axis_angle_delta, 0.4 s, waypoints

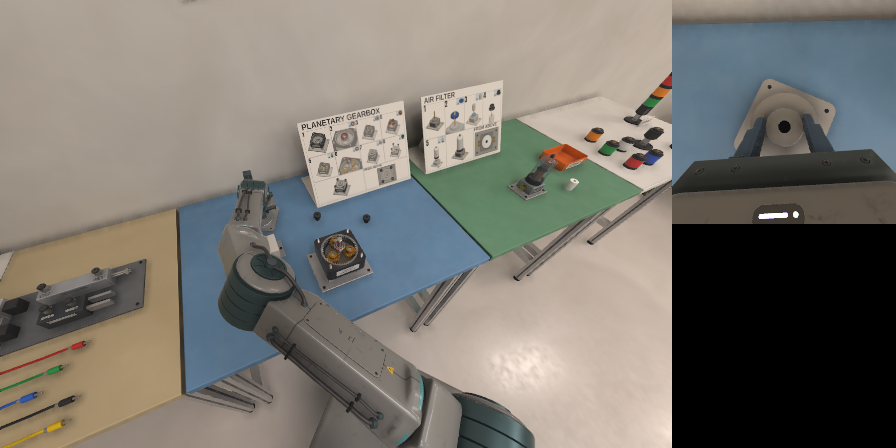R 413 693 34, 31 42 -85, 81 -59 1, 49. Base. Head 26 50. Camera -7 184 689, 58 28 -77, 44 -90 0

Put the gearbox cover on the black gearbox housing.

position: 0.0 -0.3 1.8; rotation: 0.34 -0.80 0.49 0.5; gripper: 3.9
base: 0.0 0.0 0.0
